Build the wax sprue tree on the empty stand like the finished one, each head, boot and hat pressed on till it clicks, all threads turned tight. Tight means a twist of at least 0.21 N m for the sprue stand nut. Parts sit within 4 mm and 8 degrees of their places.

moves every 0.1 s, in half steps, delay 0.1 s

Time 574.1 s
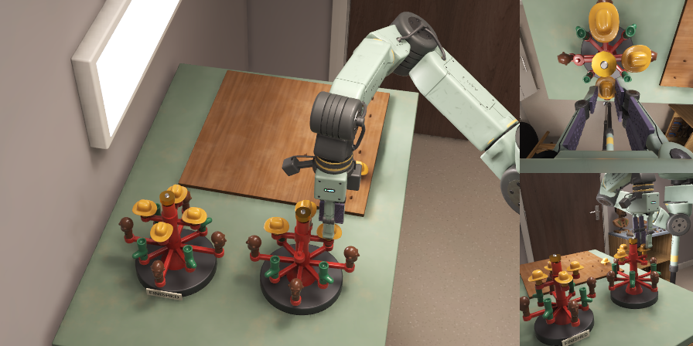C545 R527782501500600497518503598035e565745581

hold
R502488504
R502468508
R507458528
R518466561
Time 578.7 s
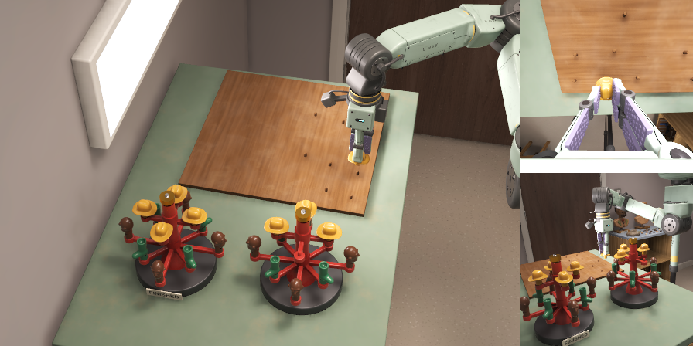C545 R547802571499600500523500597018e626756613

R485412427500470500500
R479418407500458498500
R476426399500450498500
R474434395500444500500
R474440393498440500500
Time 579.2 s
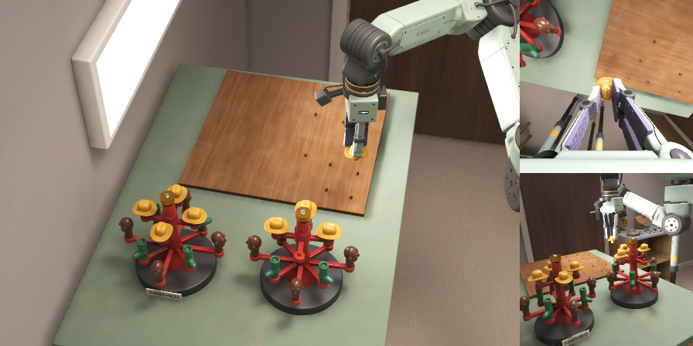C545 R541781548500600501485499599018e606744606

R472444391498436500500
R470448389500432500500
R468454389500432500500
R466458385498432502500
R464466387498434502500
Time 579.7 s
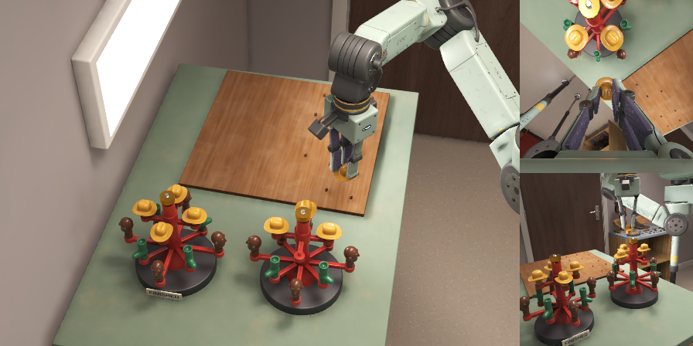C545 R533768519500600500431500572018e580738590

R460472386500434502500
R452484386500436500500
R446500394498440500500
R439532422498450502500
R438560454498462502500
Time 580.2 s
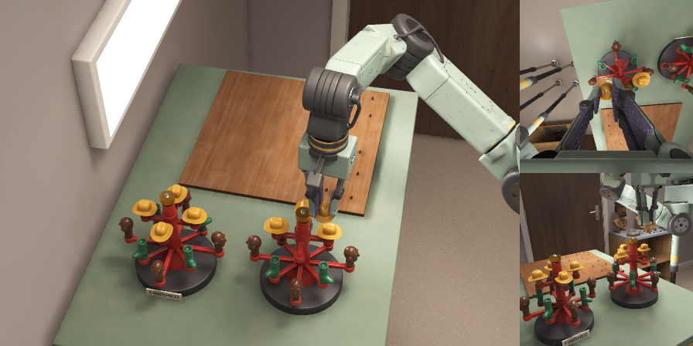C545 R521766491500600500403500525018e558739566

R452564488498478502500
R472550509
R487528514
R496510508500500500500
hold
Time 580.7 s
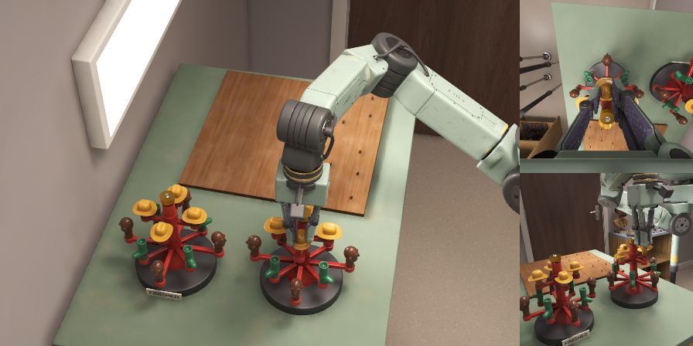C545 R514777491500600499401500515018e554746566

hold
R498514500500504498500
R496524500500506494500
R498524500
R500518502
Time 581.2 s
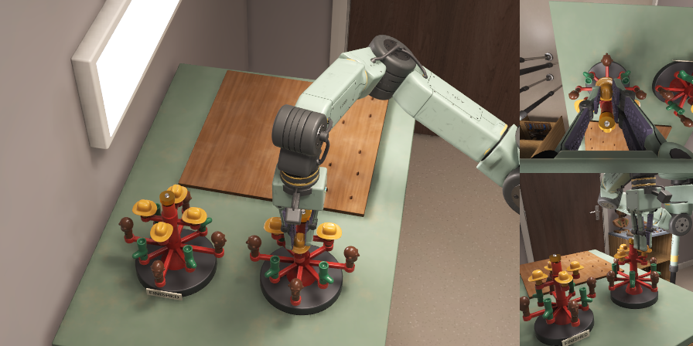C545 R513780491503600500402503517018e553747566

R500512500
R500510500
hold
hold
R500500500
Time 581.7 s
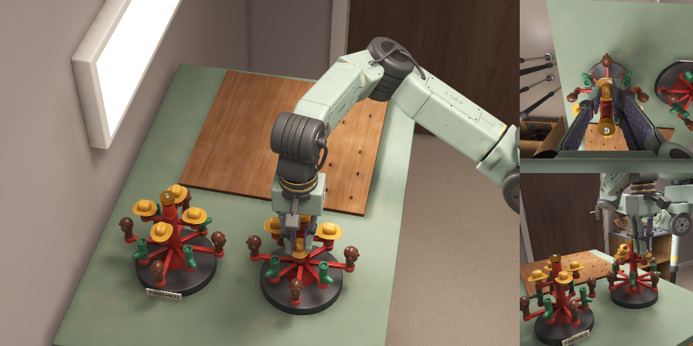C545 R513782491503600500401503517018e553748566

hold
R500502500
R500508500
R500514500
R500520500
R500526502
R500528502
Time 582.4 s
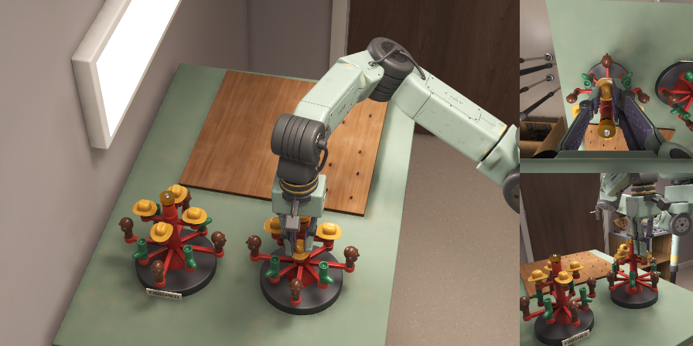C545 R513783491502600499401502517018e553749567

R500526502
R498512502
R498498502
R500494502
hold
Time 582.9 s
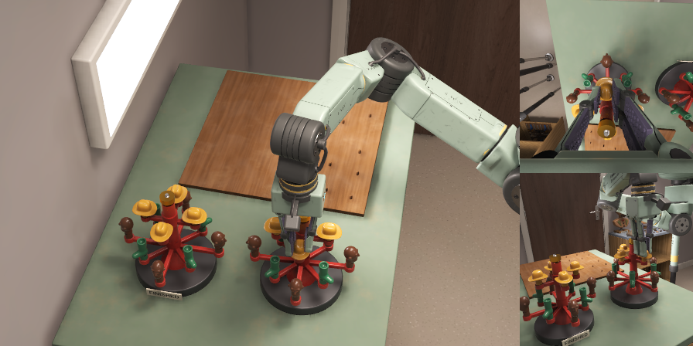C545 R513783491503600499402503517018e553749567

hold
R500494502500500500521
hold
hold
hold
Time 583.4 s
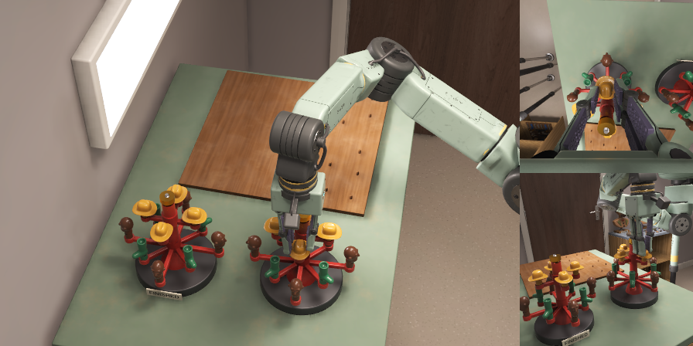C545 R513783491503600499402503517033e553749567

hold
hold
R502488500
R506464502
R520440509500500502500e510478498
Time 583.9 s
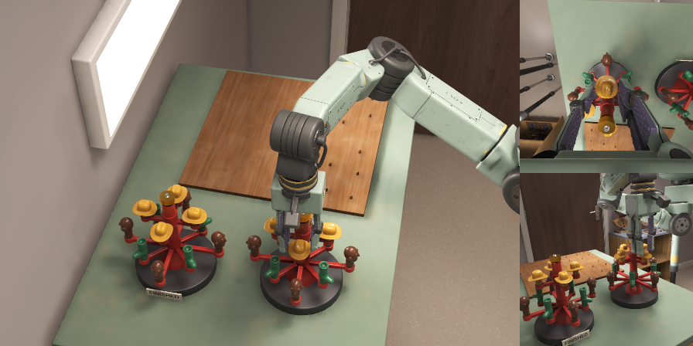C545 R514780491503600499402503517039e554747566

R539424517
R561428530502500502500
R577438539502500502500
R587460541500500502500
R592484543
